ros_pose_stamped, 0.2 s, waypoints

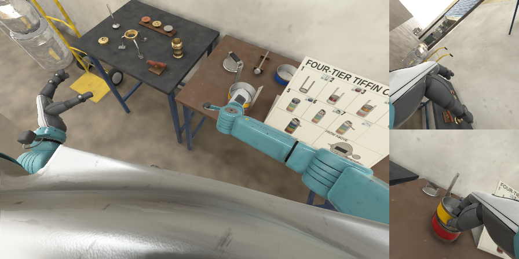R 537 -48 94, 42 7 -90, 82 -45 35, 0, tips 15 40 124, 19 53 126, 5 52 125. L 323 412 316, 91 -41 8, -41 -91 -2, 96, tips 15 12 123, 21 -106 124, 4 -106 125. Base. Camera 89 14 691, 43 10 -90, 23 -97 0
right_pose: {position: {x: 0.5367, y: -0.0478, z: 0.0937}, orientation: {x: 0.828, y: 0.516, z: 0.203, w: 0.085}}
right_gripper: {position: 0.0000}
right_thumb: {thumb_x: 0.0152, thumb_y: 0.0396, thumb_z: 0.1241}
right_index: {index_x: 0.0193, index_y: 0.0529, index_z: 0.1255}
right_middle: {middle_x: 0.0046, middle_y: 0.0519, middle_z: 0.1245}
left_pose: {position: {x: 0.3234, y: 0.4119, z: 0.3164}, orientation: {x: 0.661, y: -0.147, z: 0.721, w: 0.147}}
left_gripper: {position: 0.0960}
left_thumb: {thumb_x: 0.0151, thumb_y: 0.0119, thumb_z: 0.1231}
left_index: {index_x: 0.0212, index_y: -0.1056, index_z: 0.1243}
left_middle: {middle_x: 0.0040, middle_y: -0.1062, middle_z: 0.1253}
base: {forward: 0.0000, left: 0.0000, turn_left: 0.000}

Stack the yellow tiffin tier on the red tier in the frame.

right_pose: {position: {x: 0.5400, y: -0.0515, z: 0.0921}, orientation: {x: 0.828, y: 0.516, z: 0.204, w: 0.086}}
right_gripper: {position: 0.0004}
right_thumb: {thumb_x: 0.0165, thumb_y: 0.0546, thumb_z: 0.1187}
right_index: {index_x: 0.0195, index_y: 0.0396, index_z: 0.1198}
right_middle: {middle_x: 0.0048, middle_y: 0.0476, middle_z: 0.1223}
left_pose: {position: {x: 0.3232, y: 0.4120, z: 0.3164}, orientation: {x: 0.661, y: -0.147, z: 0.721, w: 0.147}}
